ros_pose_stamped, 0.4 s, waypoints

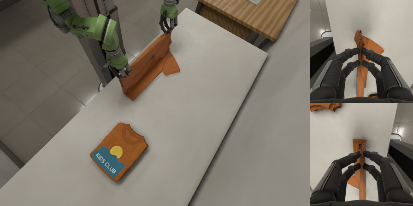R 274 -200 992, 14 1 -99, -99 -1 -14, 0, tips 18 -6 147, 18 11 147, -18 9 147, -18 -8 147. L 272 204 992, 14 0 -99, 99 0 14, 1, tips 18 6 147, 18 -11 146, -18 -9 147, -18 8 147. Base. Camera 600 -449 1622, -16 34 -93, 80 60 8
right_pose: {position: {x: 0.2737, y: -0.2003, z: 0.9918}, orientation: {x: -0.709, y: 0.701, z: -0.049, w: 0.052}}
right_gripper: {position: 0.0003}
right_thumb: {thumb_x: 0.0183, thumb_y: -0.0056, thumb_z: 0.1466}
right_index: {index_x: 0.0184, index_y: 0.0106, index_z: 0.1467}
right_middle: {middle_x: -0.0184, middle_y: 0.0086, middle_z: 0.1468}
right_ring: {ring_x: -0.0184, ring_y: -0.0082, ring_z: 0.1471}
left_pose: {position: {x: 0.2725, y: 0.2045, z: 0.9918}, orientation: {x: 0.706, y: 0.704, z: 0.051, w: 0.049}}
left_gripper: {position: 0.0006}
left_thumb: {thumb_x: 0.0184, thumb_y: 0.0059, thumb_z: 0.1469}
left_index: {index_x: 0.0184, index_y: -0.0106, index_z: 0.1464}
left_middle: {middle_x: -0.0184, middle_y: -0.0091, middle_z: 0.1465}
left_ring: {ring_x: -0.0184, ring_y: 0.0079, ring_z: 0.1469}
base: {forward: 0.0000, left: 0.0000, turn_left: 0.000}

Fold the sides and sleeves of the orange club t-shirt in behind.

right_pose: {position: {x: 0.2836, y: -0.2013, z: 0.9830}, orientation: {x: -0.710, y: 0.702, z: -0.036, w: 0.039}}
right_gripper: {position: 0.0000}
right_thumb: {thumb_x: 0.0184, thumb_y: 0.0214, thumb_z: 0.1290}
right_index: {index_x: 0.0184, index_y: -0.0280, index_z: 0.1210}
right_middle: {middle_x: -0.0184, middle_y: -0.0301, middle_z: 0.1203}
right_ring: {ring_x: -0.0184, ring_y: 0.0314, ring_z: 0.1195}
left_pose: {position: {x: 0.2837, y: 0.2045, z: 0.9830}, orientation: {x: 0.707, y: 0.705, z: 0.037, w: 0.035}}
left_gripper: {position: 0.0000}
left_thumb: {thumb_x: 0.0184, thumb_y: -0.0215, thumb_z: 0.1292}
left_index: {index_x: 0.0184, index_y: 0.0275, index_z: 0.1217}
left_middle: {middle_x: -0.0184, middle_y: 0.0281, middle_z: 0.1214}
left_ring: {ring_x: -0.0184, ring_y: -0.0297, ring_z: 0.1203}
base: {forward: 0.0001, left: 0.0000, turn_left: 0.000}
